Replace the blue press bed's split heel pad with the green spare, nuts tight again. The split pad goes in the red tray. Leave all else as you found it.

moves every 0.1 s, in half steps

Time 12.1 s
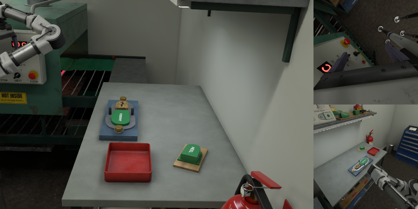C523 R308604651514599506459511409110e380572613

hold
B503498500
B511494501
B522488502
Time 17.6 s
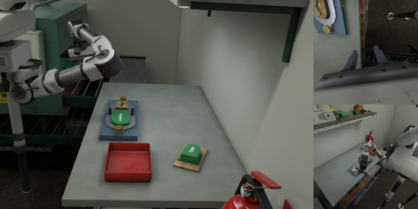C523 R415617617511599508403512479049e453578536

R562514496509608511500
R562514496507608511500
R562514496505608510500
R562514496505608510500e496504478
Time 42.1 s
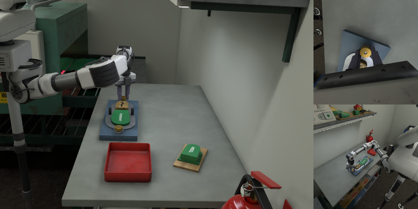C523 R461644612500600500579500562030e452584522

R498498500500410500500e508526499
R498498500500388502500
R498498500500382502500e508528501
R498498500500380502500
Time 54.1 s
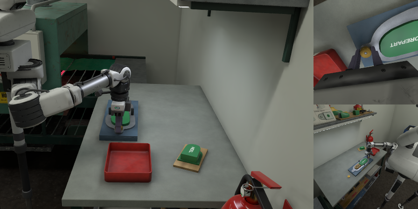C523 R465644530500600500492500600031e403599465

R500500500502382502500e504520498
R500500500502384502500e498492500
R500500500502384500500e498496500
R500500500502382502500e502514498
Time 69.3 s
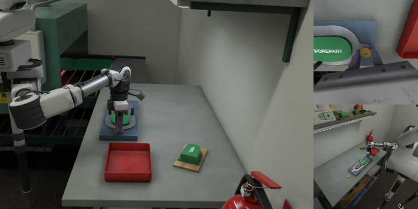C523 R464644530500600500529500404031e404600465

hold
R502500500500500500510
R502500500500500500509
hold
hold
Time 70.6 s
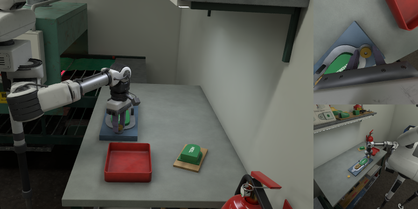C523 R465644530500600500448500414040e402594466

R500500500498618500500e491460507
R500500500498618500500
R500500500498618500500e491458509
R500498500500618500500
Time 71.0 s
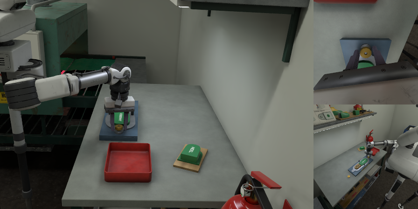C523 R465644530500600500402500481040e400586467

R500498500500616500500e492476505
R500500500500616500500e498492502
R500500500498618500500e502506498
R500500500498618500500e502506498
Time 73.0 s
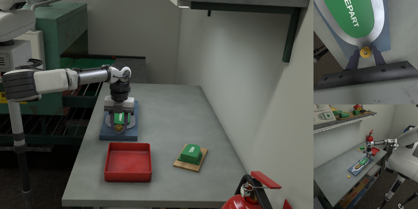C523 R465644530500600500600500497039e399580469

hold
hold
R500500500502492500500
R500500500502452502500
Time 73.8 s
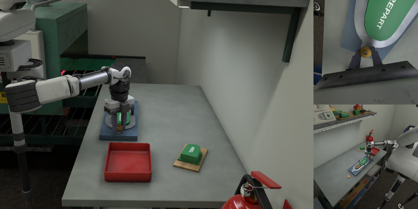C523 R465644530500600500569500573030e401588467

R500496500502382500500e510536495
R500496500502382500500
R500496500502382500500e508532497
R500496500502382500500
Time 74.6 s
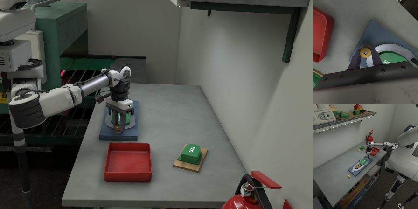C523 R465644531500600500421500561030e403599465

R500494500500382500500e500492502
R500494498500382500500e498486502
R500494498500382500500
R500494498500384500500e502498502
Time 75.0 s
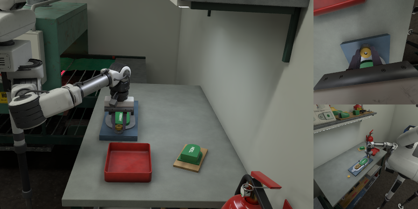C523 R465644530500600500402500482029e403599465

R500494500500382502500e500486502
R500492500500382502500
R500494500500382502500e502500500
R500500500502384500500e496490500
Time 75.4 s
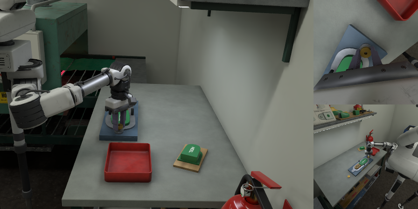C523 R465643530500600500448500415029e404599465

R500498500502384500500e498502498
R500498500502382500500e500502500
R500500500500390500500e498492500
R498500500500430500500
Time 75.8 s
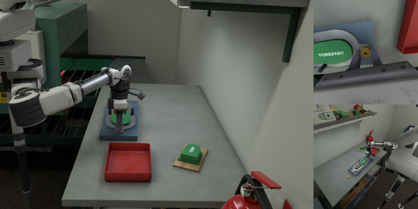C523 R465642530500600500523500403029e403598465

R500500500500472500500
hold
hold
R498480500e496486500
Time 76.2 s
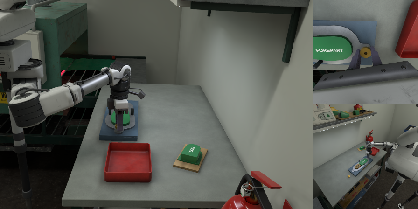C523 R465642530500600500529500404029e404598465

R496466496e492478501
R484468483e477484494
R471482467e456498484
R450492445e425510473
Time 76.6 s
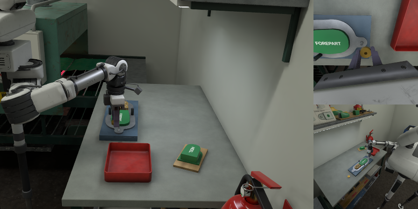C523 R460637526500600500528500404029e399595464

R435498430e402520470
R430502425e397526474
R437510432e394508483
R455530452e411492491
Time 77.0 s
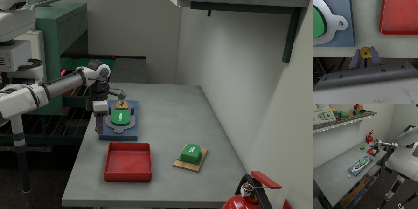C523 R447638511500600500528500404029e378599459

R473550471e445500497
R489558487e476518496
R496554496
R500540500
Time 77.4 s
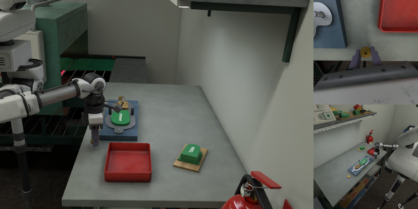C523 R444650509500600500528500404029e371601458

R500528500
R500514500
R500506500
hold
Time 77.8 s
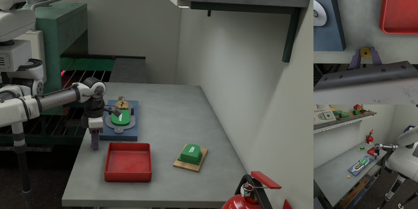C523 R444652509500600499528499404029e370604458

hold
R500498502502500500517
hold
R500500500
hold
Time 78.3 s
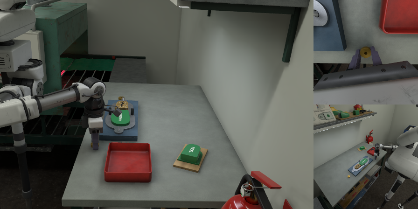C523 R444652509500600500528500404036e370604458

hold
hold
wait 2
R500476500
R500450500e502470504
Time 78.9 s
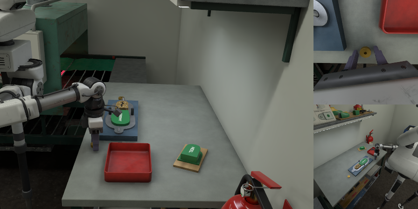C523 R444651509500600500528500404046e370604458

R502422500e505454506
R500410504500502500490e507450507
R504422520499514494500e509454509
R506446538501530490500e509460509
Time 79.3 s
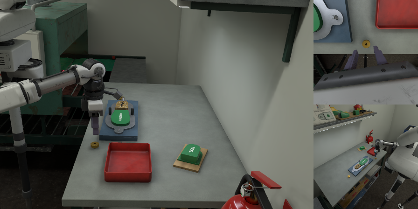C523 R445634510502600500525500403041e371594459

R511468565504552481500e509460509
R515482587508572475500e513450513
R517490605511584473500e524434522
R515494611514590475500e543420532
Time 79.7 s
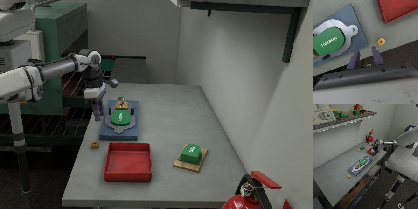C523 R448629527518598500479504402036e375583462

R513496609510590483500e586434536
R511500605507586491500e625454544
R508506602500586500500e653458565
R506508598493586507500e649434598
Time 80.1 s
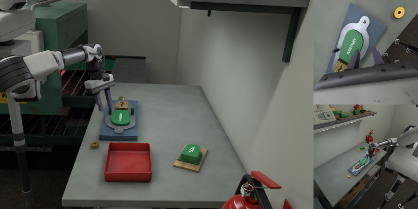C523 R450629549523597491427511433036e398571472

R503508594489584511500e642440616
R501508586485580510500e636476613
R501508574485568508500e622510598
R502506556486548503500e590524573
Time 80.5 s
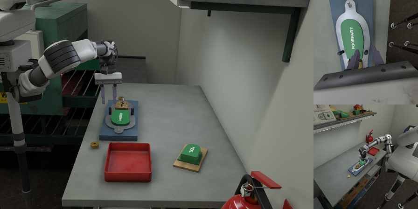C523 R450631567506596473402501482036e426565495

R499504534490530501500e555522547
R499502514496514500500e526514519
R500500504
hold
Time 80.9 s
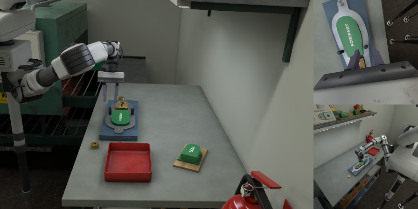C523 R450631572501595469400500496036e433568501

hold
hold
R500512496e509524493
R499526492e519546486
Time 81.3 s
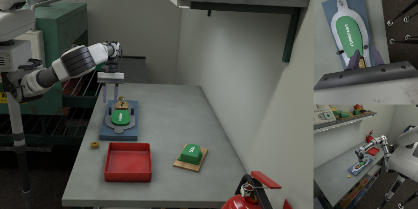C523 R450633571501595469400500495036e434569501

R499538488e517546484
R501538488
R499534490
R499526492
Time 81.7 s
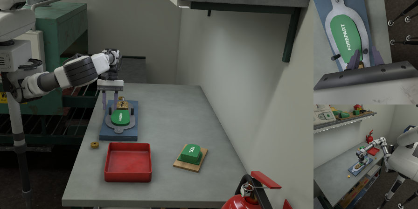C523 R450640569501595469400500495036e436576498

R500514496
hold
hold
R500500500500500500464
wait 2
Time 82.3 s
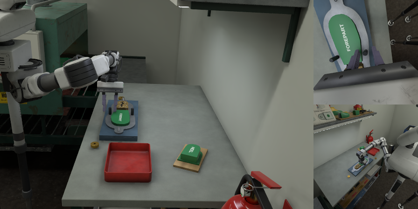C523 R450642569501595469400500495036e436577498

hold
hold
hold
hold
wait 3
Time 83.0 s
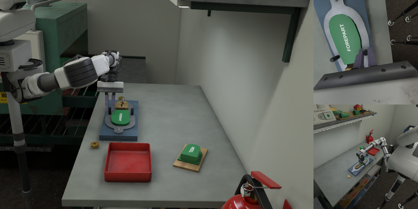C523 R450642569502595469400500495012e436577498

R500486500
R500472500
R500460500
R502458500
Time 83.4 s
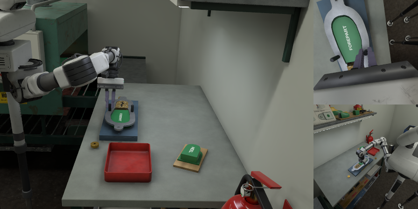C523 R450636569501595469400499495013e436576497

R510462501e490480503
R526468501
R555478503
R581488506
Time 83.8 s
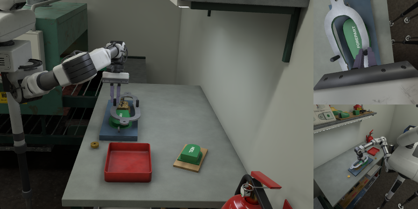C523 R458631569501595469400499495012e435574499

R599496506e525510526
R607498505e525508530
R609498505e527510533
R603500506e528512535
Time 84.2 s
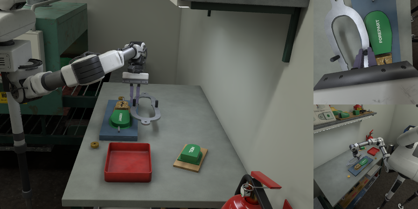C523 R480631570500595469400498495012e441577505

R585506505e523512532
R561516504e518514522
R532536503e515522511
R512558503e512528501
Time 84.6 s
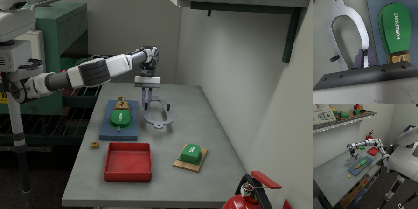C523 R490636571501595469400499495012e445580510

R502562502e508528495
R500552500e505524493
R498536500e504516496
R500524500
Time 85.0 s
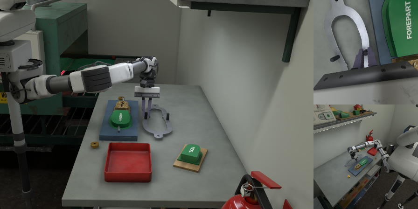C523 R490647571501595469400499495012e447586509

R500512500
hold
hold
R500498500500500500500
hold
hold
hold
R500500500500500500522
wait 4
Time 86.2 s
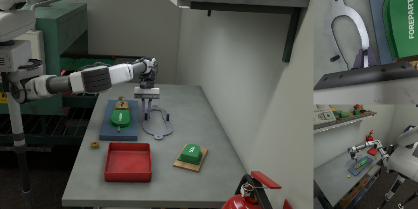C523 R491647571502595469400500495012e447586509

hold
hold
hold
hold
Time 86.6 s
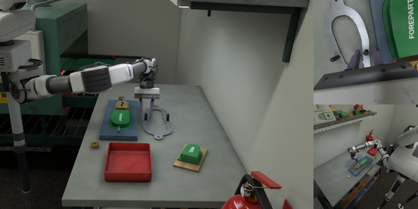C523 R491647571502595469400500495034e447586509

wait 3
R499484506
R497464514500500500540
R492446523500500500540
R485442530500500500540
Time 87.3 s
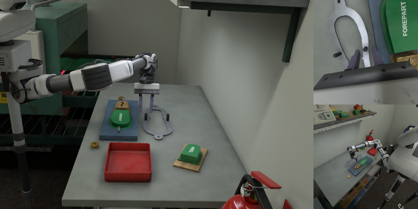C523 R490641573502595469400500495034e447584511

R465454536500500500540e500472524
R444472544500500500533e498472520
R425488552
R415496555498500502500
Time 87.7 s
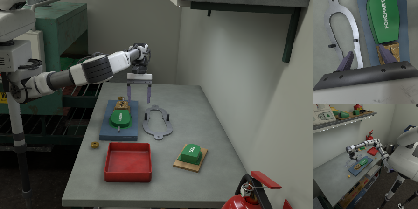C523 R479634582502595469400501495080e447579515

R417498553
R425498550e505486532
R442498538
R460500524
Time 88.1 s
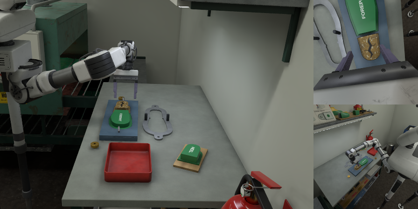C523 R464634592501595468400500495080e448576521

R481500512500500500500
R494500505
hold
hold
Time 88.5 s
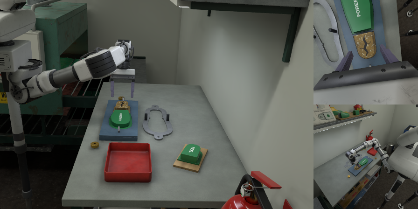C523 R461634594502595468400500495080e449576523

R501516494
R501532488
R500544484
R501544486500502500500
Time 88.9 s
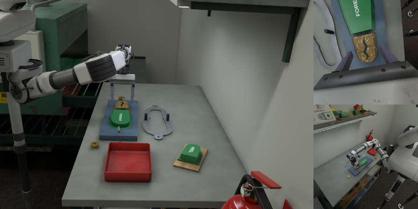C523 R462641591501595468400500495080e449579521

R501540486e503516488
R501530490e501508490
R499516494e499504494
Re500502498
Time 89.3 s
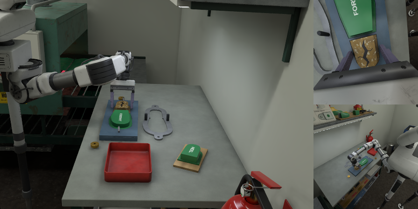C523 R462646589501595468400500496080e450581519

R500502500
R500500500500500500460
hold
hold
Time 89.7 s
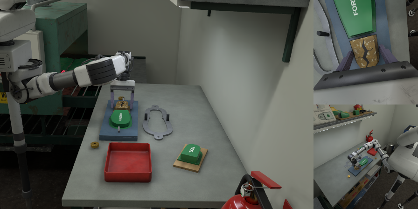C523 R462646589501595468400500496070e450582519

hold
hold
hold
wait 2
R500486500
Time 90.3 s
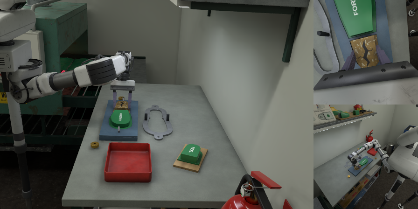C523 R462646589501595468400500496056e450582519

R500468500
R500446500
R501436494500498500500e485470495
R504446476500496500500e480472478
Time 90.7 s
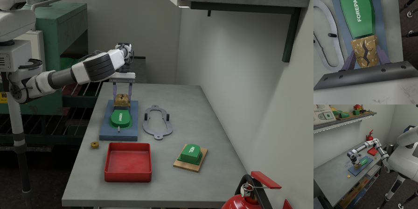C523 R462635589501595468400500495056e448578518

R505464453500494500500e473484456
R510480423500492500500e465498429
R516488398500488500500e453506408
R516490384500486502500e441510397
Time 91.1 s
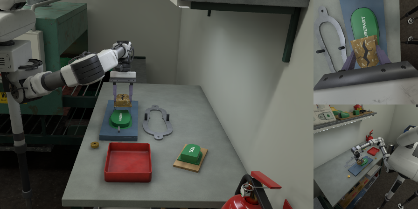C523 R464631571504595469401500488056e441576505

R516492382500486502500e436514402
R516492382500486500500e430520407
R516494380500486500500e425522413
R516496380500486500500e416510422
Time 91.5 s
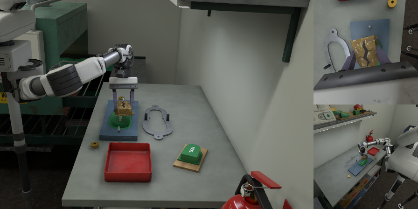C523 R468630546506595470402500478056e426580485

R516498380500488500500e407490435
R516500382500486500500e410496443
R516502382500486500500e418516446
R518506380500486500500e425528451
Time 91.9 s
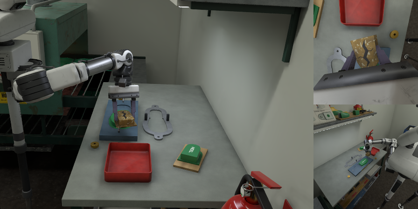C523 R471630521509595471405500469056e408582472

R518508380498486498500e428528459
R516510382498486498500e432530465
R516510384498486500500e441528472
R517510386500486500500e445526477
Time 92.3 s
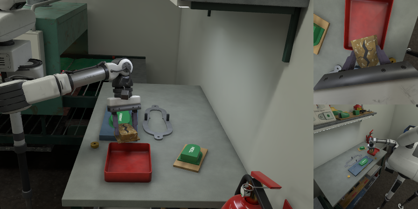C523 R475632496512595471409499459056e394588464

R515510394500486500500e452520483
R510506419498490498500
R507504447498494498500
R503502474
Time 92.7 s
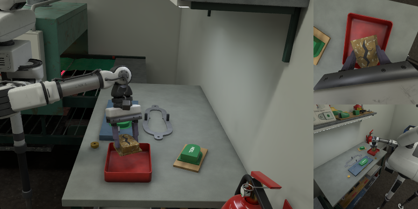C523 R476634481515595472411500454056e386591462

hold
hold
hold
hold
R506514497
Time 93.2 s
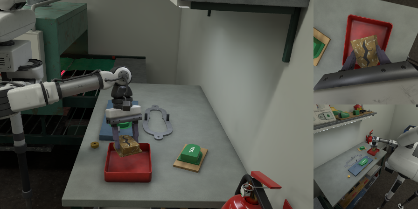C523 R477634481515595472411500454056e386592461

R510530495
R508548495498500498500
R504554498
R500548500
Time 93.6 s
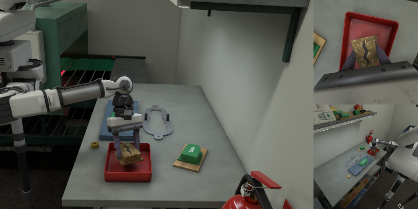C523 R478643480515594470411500454056e387596461

R500536500e500512498
R498526500
R498520500
hold
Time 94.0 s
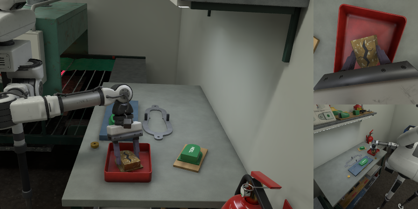C523 R478649480516594471411500454056e386599460

R500502500
hold
hold
R500500500
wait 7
R500500500500500500520
hold
hold
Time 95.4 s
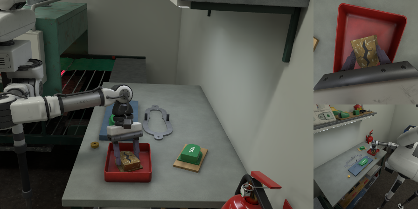C523 R478649480515594470411500454063e386599460

hold
hold
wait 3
R497482506
R495462513
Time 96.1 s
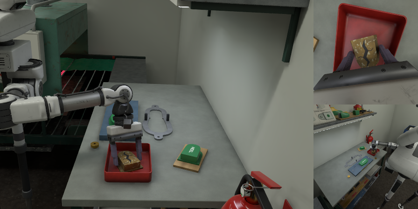C523 R478648480515594470411500454076e386599460

R492436519
R492424525502500500504
R507430527506504495500e509466509
R527448525509510489500
